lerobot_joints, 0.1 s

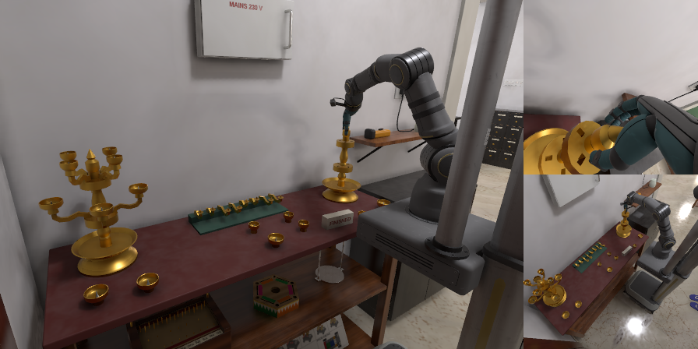R joints -46 23 -66 97 3 40 31, 532 -124 294, 1 0 -100, 70 -71 1, 43, tips 12 11 104, 20 68 105, 6 67 105. Torso joints 561. Base. Camera -349 845 523, 80 -51 -32, -53 -85 1
{"j1.pos": -45.5, "j2.pos": 23.2, "j3.pos": -66.0, "j4.pos": 97.4, "j5.pos": 3.0, "j6.pos": 39.7, "j7.pos": 31.3, "grip.pos": 54, "thumb_x.pos": 12.3, "thumb_y.pos": 11.4, "thumb_z.pos": 104.2, "index_x.pos": 19.8, "index_y.pos": 67.6, "index_z.pos": 105.2, "middle_x.pos": 5.5, "middle_y.pos": 67.0, "middle_z.pos": 105.0, "t1.pos": 560.7, "forward.pos": 0.0, "left.pos": 0.0, "turn_left.pos": 0.0}

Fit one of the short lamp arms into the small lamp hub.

{"j1.pos": -45.5, "j2.pos": 24.5, "j3.pos": -65.4, "j4.pos": 94.4, "j5.pos": 3.5, "j6.pos": 41.6, "j7.pos": 32.5, "grip.pos": 55, "thumb_x.pos": 12.5, "thumb_y.pos": 10.9, "thumb_z.pos": 104.2, "index_x.pos": 19.8, "index_y.pos": 68.0, "index_z.pos": 105.2, "middle_x.pos": 5.6, "middle_y.pos": 67.2, "middle_z.pos": 105.0, "t1.pos": 560.7, "forward.pos": 0.0, "left.pos": 0.0, "turn_left.pos": 0.0}
